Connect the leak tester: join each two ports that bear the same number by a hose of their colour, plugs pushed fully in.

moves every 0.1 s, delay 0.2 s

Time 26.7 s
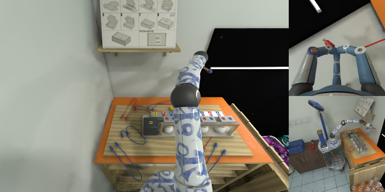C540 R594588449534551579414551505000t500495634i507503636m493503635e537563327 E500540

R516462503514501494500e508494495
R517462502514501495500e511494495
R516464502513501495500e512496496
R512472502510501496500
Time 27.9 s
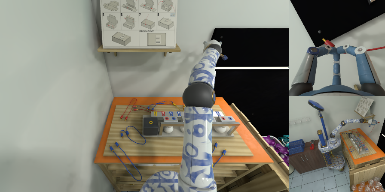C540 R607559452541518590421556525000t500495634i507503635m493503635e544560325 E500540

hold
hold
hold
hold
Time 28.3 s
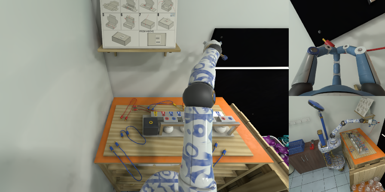C540 R607559452541518590421556525000t500495634i507503635m493503635e544560325 E500540

hold
hold
R500494499503500502500
R499488498506500504500
R498479497510500507500
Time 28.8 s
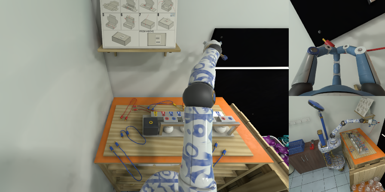C540 R607559452541517590421556525000t500495634i507503635m493503635e544559324 E500540

R497471497514500510500
R498467496516499512500
R498467496516498512500
R498467496516498512500
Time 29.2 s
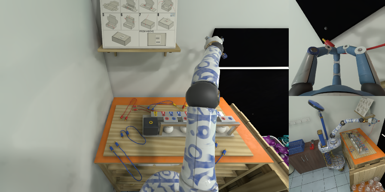C540 R606549451539507592415541533000t500495634i507503635m493503635e547556320 E500540

R497468496515498511500
R498475497511498508500
R499483498507498506500
R498491500504498503500
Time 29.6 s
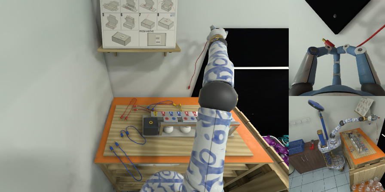C540 R605535449537493593409517538000t500495634i507503635m493503635e555553315 E500540

hold
hold
hold
hold
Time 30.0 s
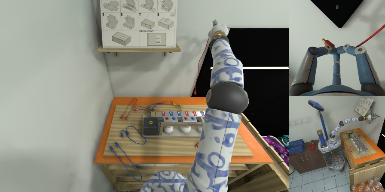C540 R605532449536490593408512537000t500495634i507503635m493503635e558553314 E500540

hold
hold
hold
hold
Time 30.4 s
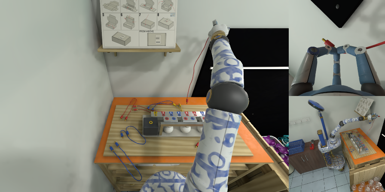C540 R605532449536490593408512537000t500495634i507503635m493503635e558553314 E500540

hold
hold
hold
hold
